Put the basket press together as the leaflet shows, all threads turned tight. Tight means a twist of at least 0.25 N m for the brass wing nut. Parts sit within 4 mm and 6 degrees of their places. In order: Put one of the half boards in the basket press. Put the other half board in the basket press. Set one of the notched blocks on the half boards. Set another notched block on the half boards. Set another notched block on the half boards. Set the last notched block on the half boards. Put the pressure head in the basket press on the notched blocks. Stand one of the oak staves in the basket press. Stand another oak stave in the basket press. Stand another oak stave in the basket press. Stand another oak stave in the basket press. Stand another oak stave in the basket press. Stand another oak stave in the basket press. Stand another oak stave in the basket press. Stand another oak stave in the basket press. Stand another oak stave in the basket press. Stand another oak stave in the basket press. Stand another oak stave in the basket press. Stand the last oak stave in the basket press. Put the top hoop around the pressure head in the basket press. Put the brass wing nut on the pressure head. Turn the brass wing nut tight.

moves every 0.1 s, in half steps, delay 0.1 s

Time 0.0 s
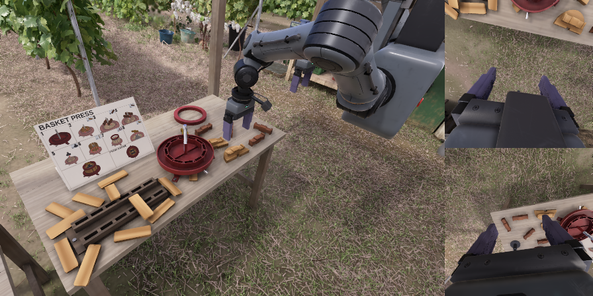C539 R595604490500600500431500427094e657494520 L524618415500600500569500573094e552520352

hold
R500496500 L500496500
R500488500e500488500 L500486500e500486500
R500474500e498472501 L500474500e498472501
R500462500e498460501 L498464501e498462501
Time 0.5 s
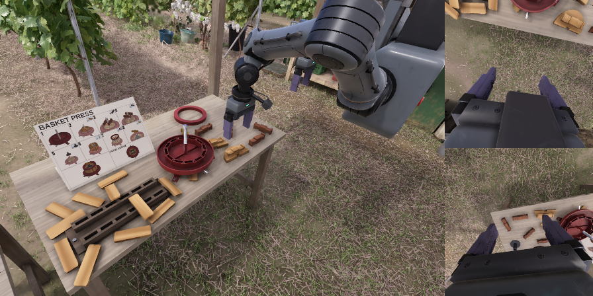C539 R595602490500600500431500427094e657493520 L524616415500600500569500573094e552519352

R500454500e502456499 L500456500e502458499
R500446500e508454499 L500446500e506454498
R500452500e504456500 L500450500e504456500
R500460500e500460500 L500458500e500458500
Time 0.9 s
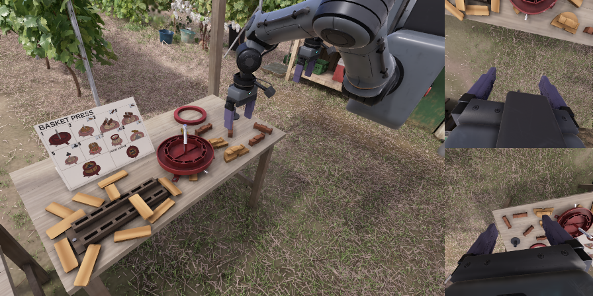C539 R595591490500600500431500427094e658484520 L524605415500600500569500573094e553509352

R500462500e498460501 L500462500e500460500
R500460500e500460500 L500460500e500460500
R500462500e498460501 L500462500e498462501
R500460500e500460500 L500460500e500460500
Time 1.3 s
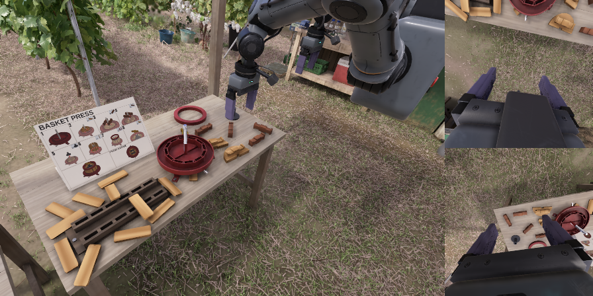C539 R595582490500600500431500427094e658475520 L524596415500600500569500573094e553500352

R500460500e500460500 L500460500e500460500
R500460500e500460500 L500462500e500460500
R500462500e498460501 L500462500e500460500
R500460500e500460500 L500460500e500460500
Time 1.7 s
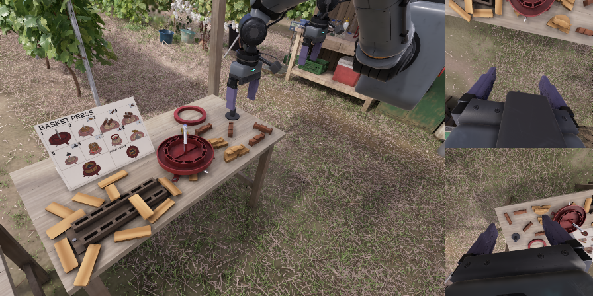C539 R595573490500600500431500427094e658466520 L524587415500600500569500573094e553491352

R500462500e500460500 L500460500e500460500
R500466500e496462500 L500466500e498462501
R500476500e492466501 L500476500e494468500
R500488500e494482500 L500488500e496484500
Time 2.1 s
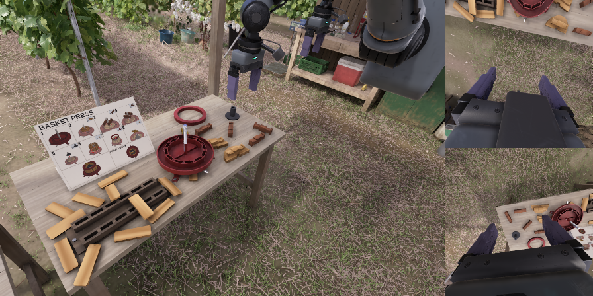C539 R595565490500600500431500427094e658457520 L524579415500600500569500573094e553482352

hold
hold
L500498500
hold
hold
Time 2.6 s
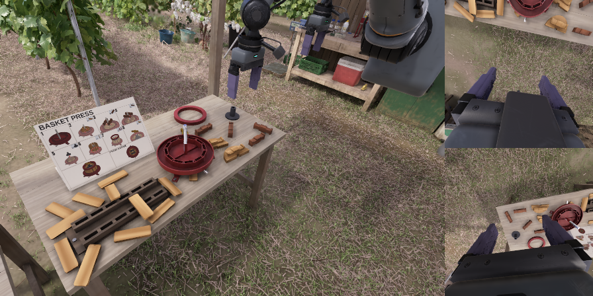C539 R595564490500600500431500427094e657455520 L524578415500600500569500573094e552481352

B503502504
B510508513
B519516525
B528524536
B535530546
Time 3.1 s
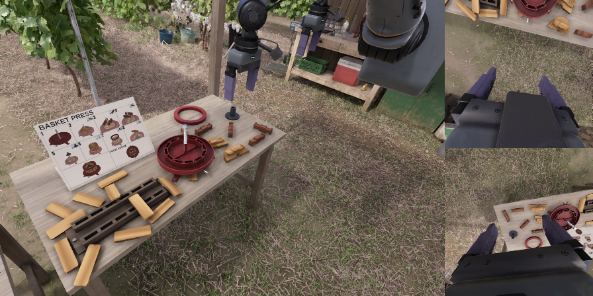C539 R588564488500600500434500425094e649455521 L520579411500600500566500575094e550481349

B540535554
B544539560
B547542563
B548543564
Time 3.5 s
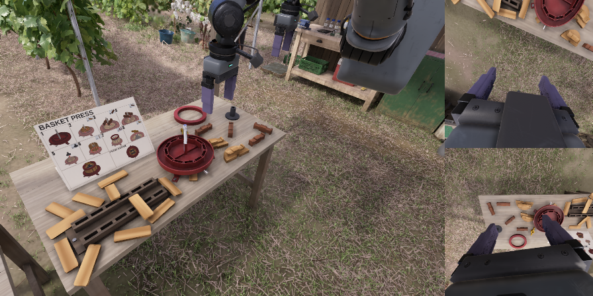C539 R558564477500600500447500415094e612455518 L503578389500600500553500585094e543481333

B547542564
B545540561
B541536555
B536531547
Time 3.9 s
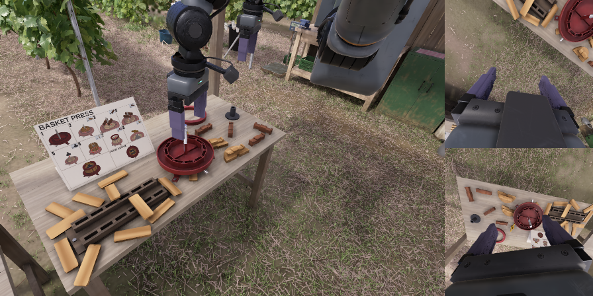C539 R524564457500600500465500406094e569455508 L487578360500600500535500594094e537481313

B529525538
B521518528
B512510517
hold
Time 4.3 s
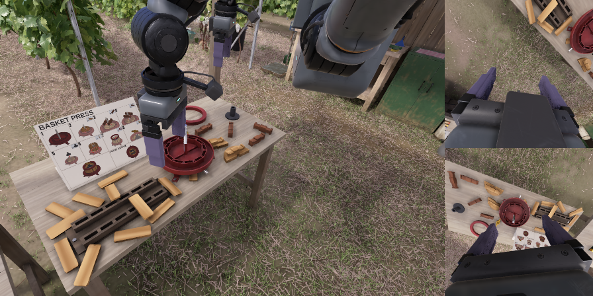C539 R505564441500600500476500403094e544455497 L479578340500600500524500597094e536481300

hold
R501500502
hold
hold
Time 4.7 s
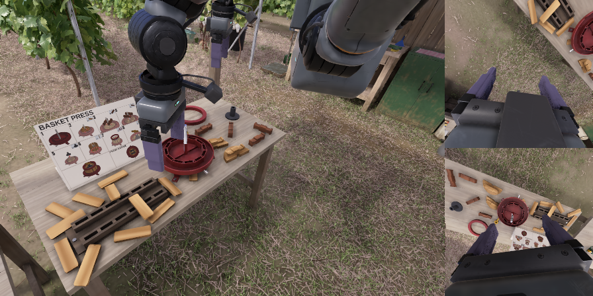C539 R504564440500600500477500403094e542455497 L480578339500600500523500597094e536481299

R500512548500536500460
R500522598500572500460
R500526615500586500460
R501528610500586500462e506536602
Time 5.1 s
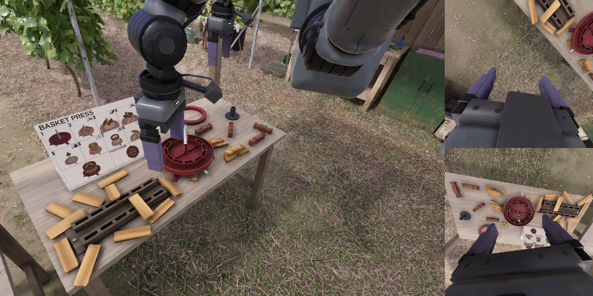C539 R504567450500600500452500412090e542457505 L480578339500600500523500597094e536481299

R504532607500582500500e503548605
R506536602500578500500e504554598
R513552583502570499500e497562586
R522568562502558499500e483582579
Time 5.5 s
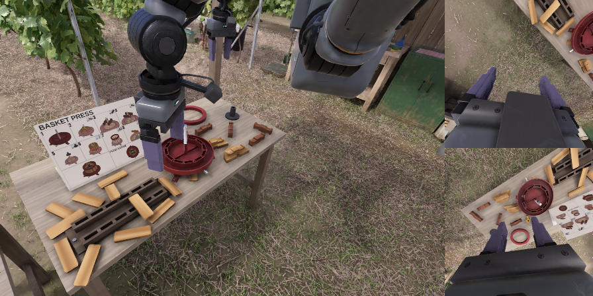C539 R504574474500600499409500458052e543466528 L479578339500600500523500597094e536480299

R529586542502548499500e471588564
R535598527501540502500e464594550
R540606518501534502500e465592534
R542608513500532500500e468604533
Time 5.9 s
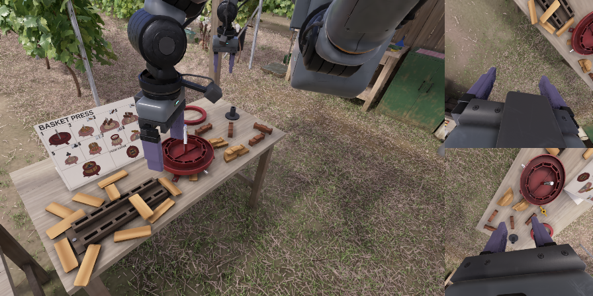C539 R510592484500600500400500496052e538486543 L479578339500600500523500597094e536480299

R542610513500534500500e475622534
R542610513500534500500e489626535
R542608513500532500500e498616527
R542608513501532502500e507610521
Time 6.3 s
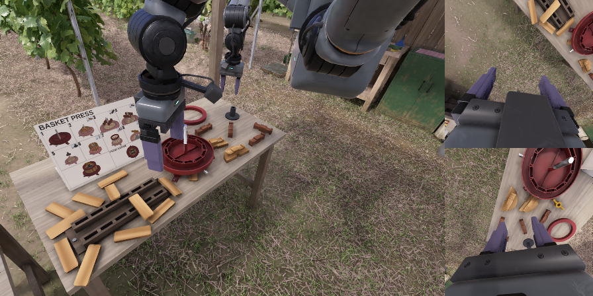C539 R519617487500600500402500521052e533511550 L480578339500600500523500597094e536481299

R542610513501532502500e518608516
R542610513500532500500e532606519
R542608513500534500500e541602515
R543608514500534500500e541586509
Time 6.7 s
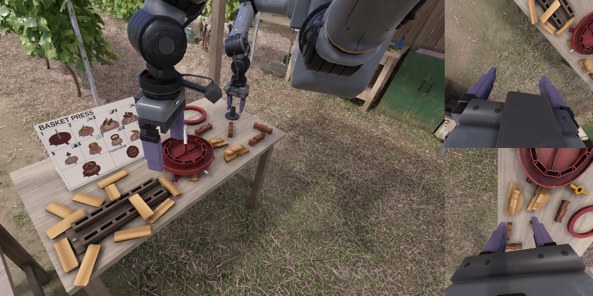C539 R528641490500600500411500545052e536535554 L480578339500600500523500597094e536480299

R543608514500532500500e544576507
R540608513501532502500e552578506
R540608513499532503500
R538604512498530501500
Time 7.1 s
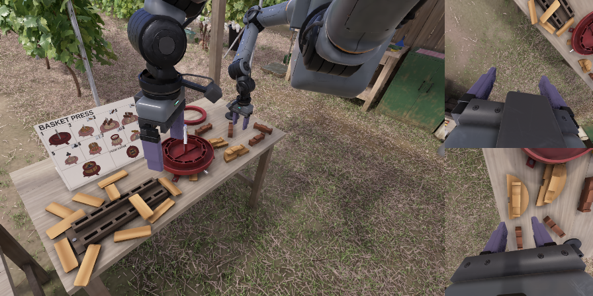C539 R538665494500600500425500566052e546554556 L479578339500600500523500597094e536480299

R525590509500520500500
R512572502500510500500
R502538499
R500510500
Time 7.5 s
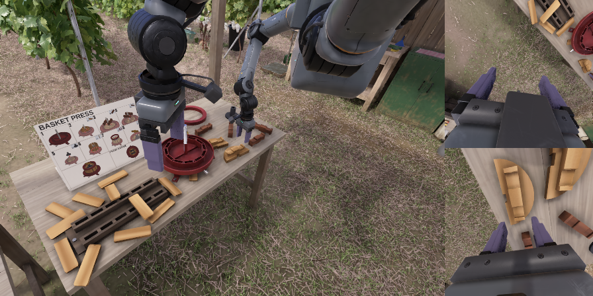C539 R544686496501600501437500577052e551565553 L480578339500600500523500597094e536480299

hold
hold
hold
hold
R498524501
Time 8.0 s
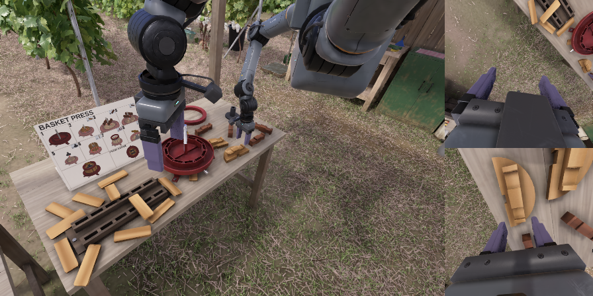C539 R544687496500600500437500578052e551566553 L480578339500600500523500597094e536480299

R498546501499500503500e514532487
R497546499e516532487
R501538502500500500500
R496532500
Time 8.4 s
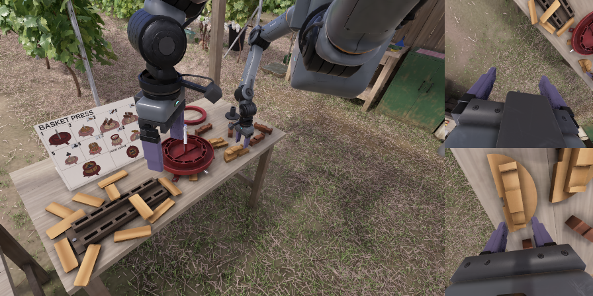C539 R544695496500600500437500578052e553571551 L480578339500600500523500597094e536480299

R499530498
R502518499
hold
hold
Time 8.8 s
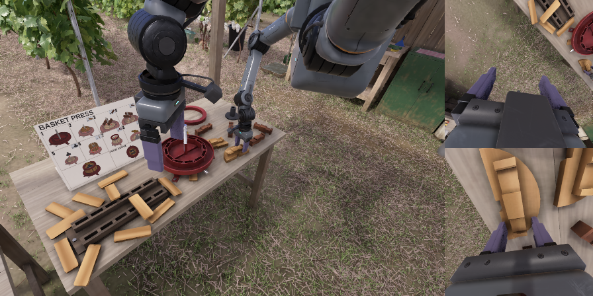C539 R543701495500600500437500577052e552574548 L480578339500600500523500597094e536480299

R501500502500500500460
R501500502500500500460
R500502500500500500460
hold
R500500500500500500460
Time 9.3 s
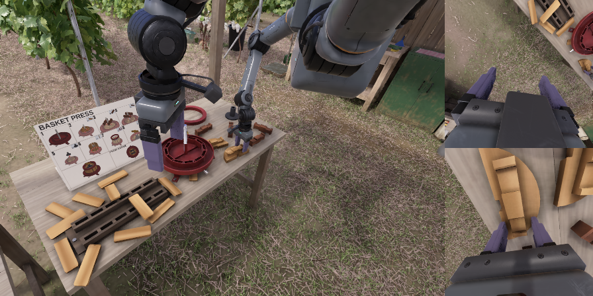C539 R543701496500600500437500577044e552574548 L480578339500600500523500597094e536480299

R500500500500500500471
R500500500
hold
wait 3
R493464509
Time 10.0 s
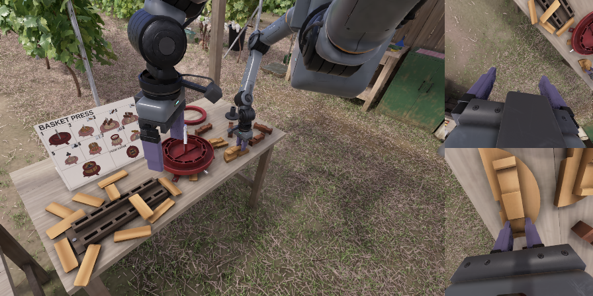C539 R543701496500600500437500577028e552574548 L480578339500600500523500597094e536480299

R483430520
R457422548500498500500
R437432568500496500500
R423438576
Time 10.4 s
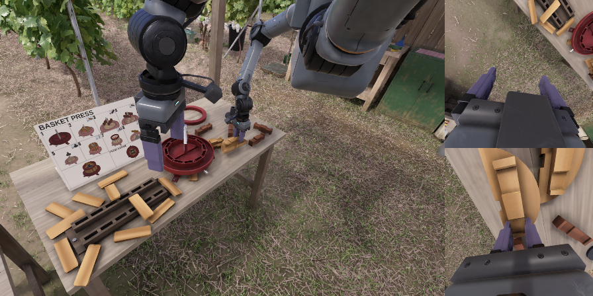C539 R537687503500600500436500577028e553566554 L480578339500600500523500597094e536480299

R422444572500496500500
R411456557500496500500
R401468537500496500500
R388480517500494500500e442490475
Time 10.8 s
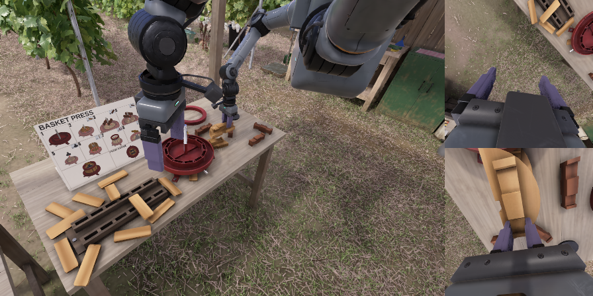C539 R518677517500600500434500575028e553555559 L480578339500600500523500597094e536480299

R382492502500494500500e426498459
R379498490501494502500
R382498478501494502500
R394498460
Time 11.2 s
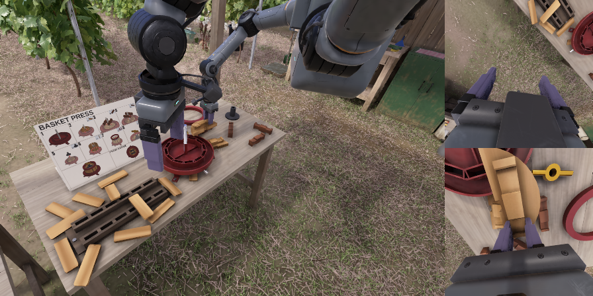C539 R492675516500600500430500572028e538554551 L480578339500600500523500597094e536480299

R404498441501496502500
R415500421501494502500
R426500407
R447502410498498501500
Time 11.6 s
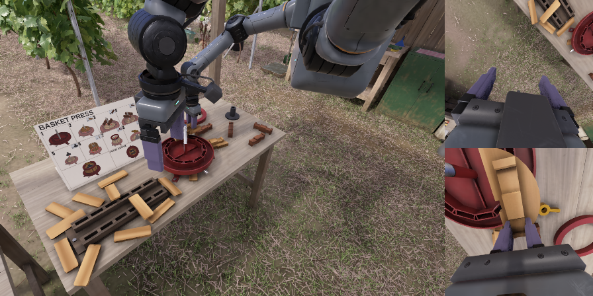C539 R472675502500600500428500569028e523558533 L480578339500600500523500597094e536480299

R471508425
R501514445500498500500
R521516463
R520512481
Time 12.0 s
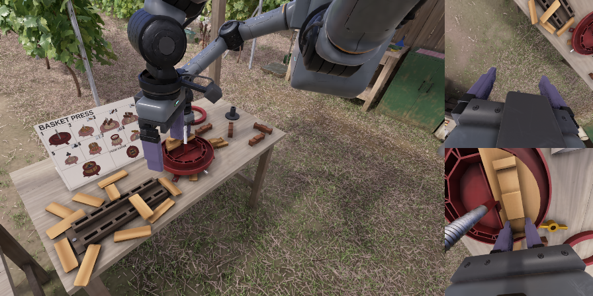C539 R468677486501600500427500568028e516562519 L479578339500600500523500597094e536480299

hold
hold
hold
hold
hold
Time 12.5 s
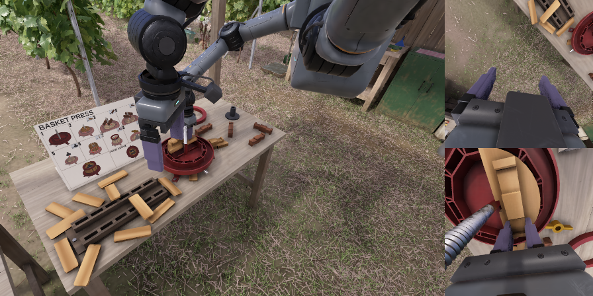C539 R470678485500600500427500568028e517563519 L480578339500600500523500597094e536480299

hold
R501498502
hold
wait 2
R503502492499500503500
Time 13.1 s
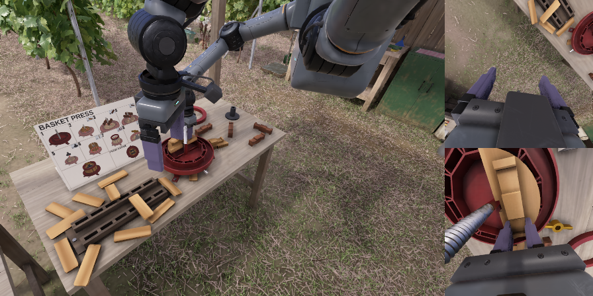C539 R470678485500600500427500568028e517563519 L480578339500600500523500597094e536480299

R507508486
R507520491
R502528495
R500530500
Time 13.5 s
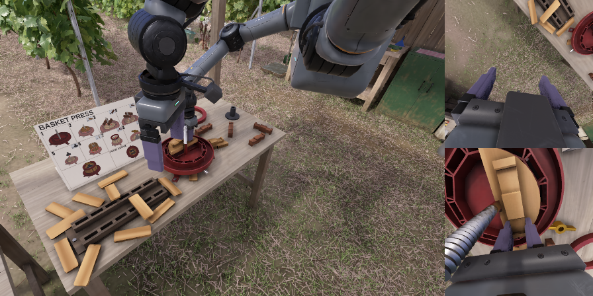C539 R471681483500600500427500568028e517564518 L480578339500600500523500597094e536480299

R500528500
R500524500
R500520500
hold
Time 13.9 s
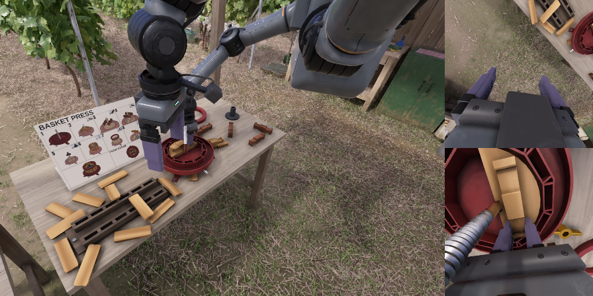C539 R471687483500600500427500568028e518568514 L480578339500600500523500597094e536480299

hold
R498500501
hold
R500500500500500500510
R500500500500500500508
hold
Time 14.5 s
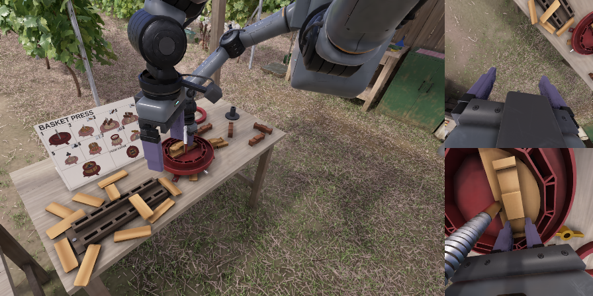C539 R471688483500600500427500568028e518569513 L480578339500600500523500597094e536480299

hold
R500494500
R501464502498502501500
R505438507500510500500
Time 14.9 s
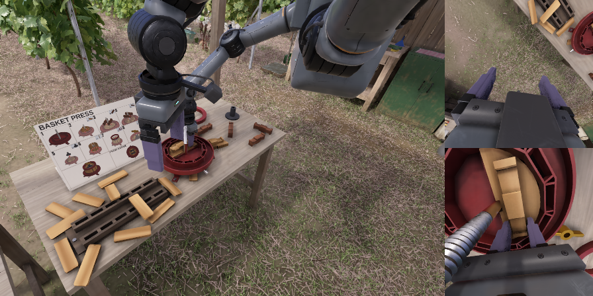C539 R472687483500600500427500568036e518569514 L480578339500600500523500597094e536480299

R519448525500534500500
R540478538500558500464
R554500551499578498500
R556508555499588498500
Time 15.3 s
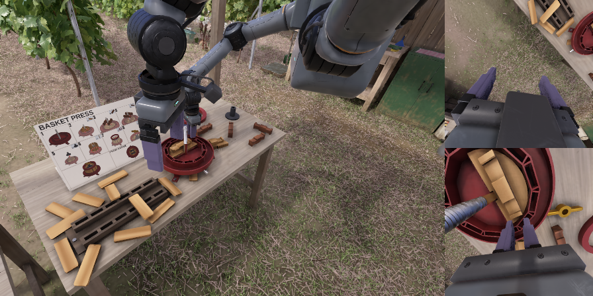C539 R477678489499600500453500588014e522564527 L480578339500600500523500597094e536481299

R557510558499590498500
R557510558500590500500
R557512558500588500500e560508551
R553516554499582498500
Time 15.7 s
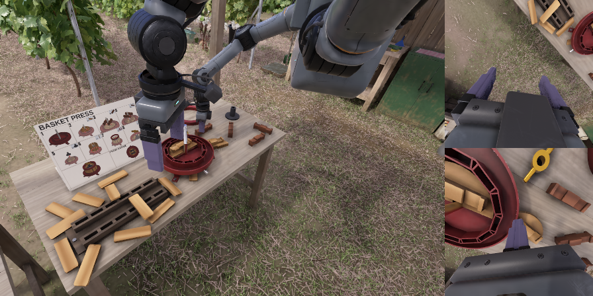C539 R490680502499600500520500598000e535568540 L480578339500600500523500597094e536481299

R535530537500558500500
R519544518500530500500
R506532504500512500500
hold
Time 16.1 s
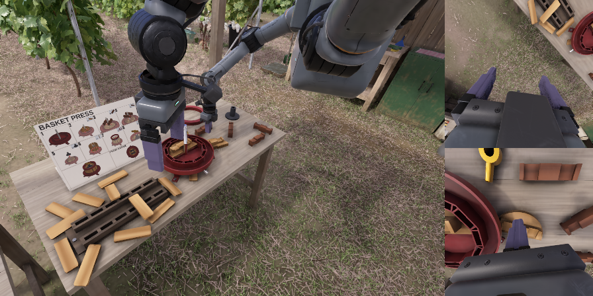C539 R496687509500600500554500584000e544571545 L480578339500600500523500597094e536481299

hold
hold
R502526499
R502552499
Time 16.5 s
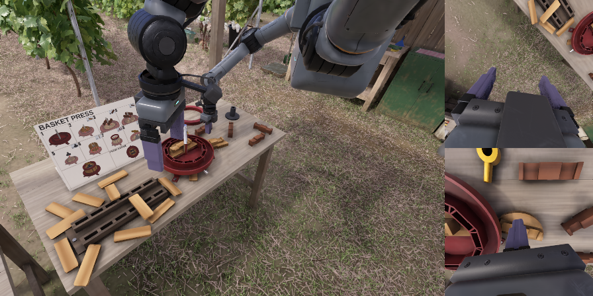C539 R496688510500600500554500584000e544572544 L480578339500600500523500597094e536480299

R503558497
R499548498
R500536500
R503524501
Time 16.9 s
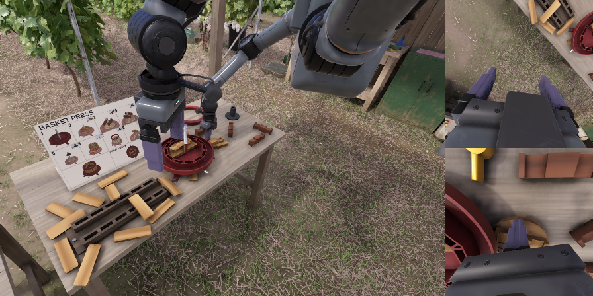C539 R496700509500600500554500584000e542578538 L479578339500600500523500597094e536480299

R506512508
R511506517
R516506523502500499500
R518506523
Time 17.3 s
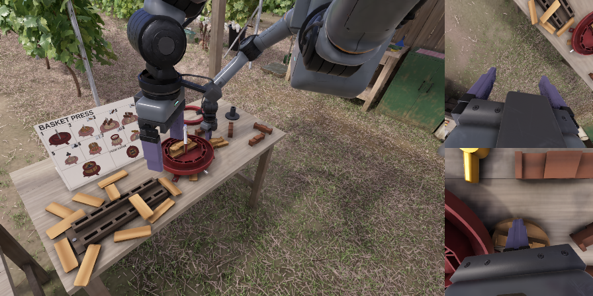C539 R497701511500600500554500584000e543579538 L479578339500600500523500597094e536480299

R516506517
R516506517
R512506512
hold
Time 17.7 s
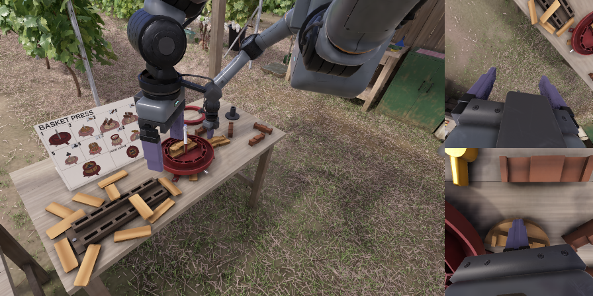C539 R500701515500600500554500584000e545578540 L479578339500600500523500597094e536481299

hold
R508476503502498499500
R510446504502492499500
R514440503500472500500
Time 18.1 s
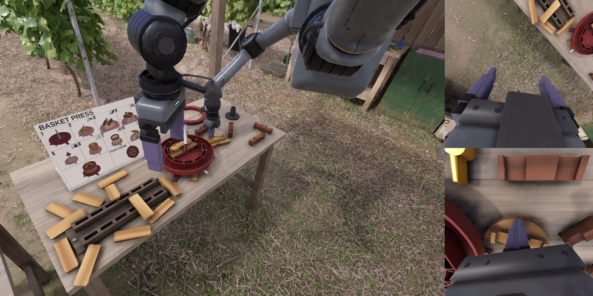C539 R501698515500600500553500585000e546577542 L480578339500600500523500597094e536481299

R524454501500450500540
R537466500499436498540
R539472501499428498540
R539474501500424500540
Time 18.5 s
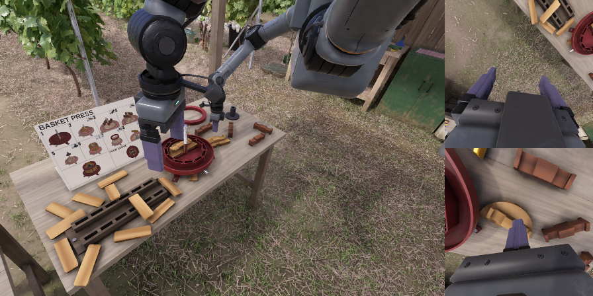C539 R507688516500600500516500599002e549569550 L480578339500600500523500597094e536481299

R540474498498424501540e508464525
R540478498498426501529
R535486501500434500500
R524510501499456498500
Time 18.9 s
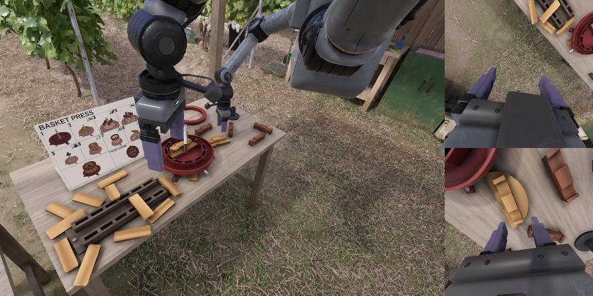C539 R516683516499600500460500592052e551561556 L479578339500600500523500597094e536481299

R511532500499480498500
R503526497500494500500
hold
R499500503
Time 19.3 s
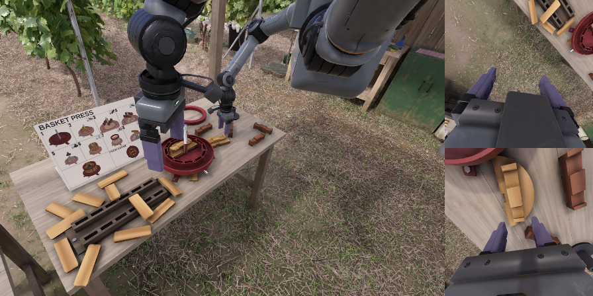C539 R518687515500600500447500585052e551562555 L480578339500600500523500597094e536481299

hold
R500504500
R498524496
R498544494
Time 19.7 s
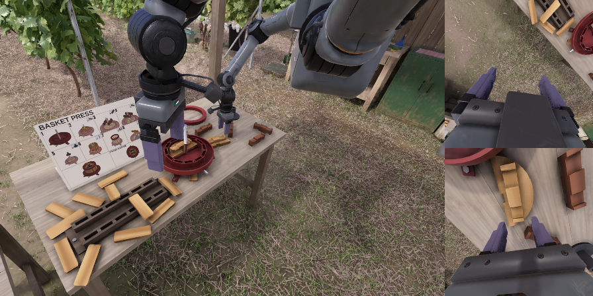C539 R518688516500600500447500585052e551562555 L480578339500600500523500597094e536481299

R498546494500502500500
R497538499
R498534501
R500530500
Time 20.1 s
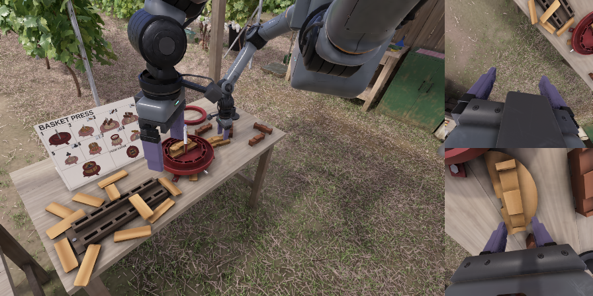C539 R517697515500600500448500585052e549568551 L480578339500600500523500597094e536481299

R500518500
hold
R500500500
R500500500500500500460
R500500500500500500460
